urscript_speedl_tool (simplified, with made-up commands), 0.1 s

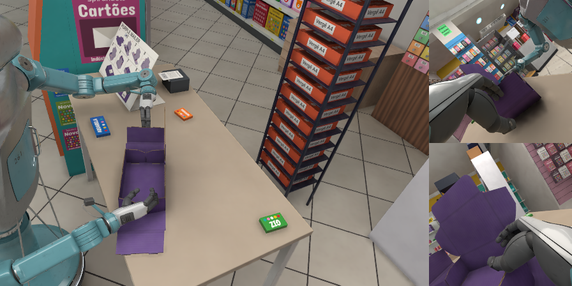R -130 819 688, 16 18 97, 97 -20 -13, 35, tips 16 21 124, 21 71 125, 4 71 125. L -177 791 997, 10 85 -52, -15 53 83, 56, tips 15 -11 124, 21 -82 126, 4 -82 125. Base. Camera 897, 8 64 76, 99 -13 0

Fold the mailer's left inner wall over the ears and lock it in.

right: speedl(in_tool([0.000, 0.000, 0.000, 0.00, 0.00, 0.00]), a=5)
right: rq_move(149)
right: set_thumb([0.000, 0.000, 0.000])
right: set_index([0.000, 0.000, 0.000])
right: set_middle([0.000, 0.000, 0.000])
left: speedl(in_tool([0.009, -0.122, 0.028, 0.00, 0.00, 0.00]), a=5)
left: rq_move(105)
left: set_thumb([0.000, 0.000, 0.000])
left: set_index([0.000, 0.000, 0.000])
left: set_middle([0.000, 0.000, 0.000])
set_base([0.000, 0.000, 0.00])
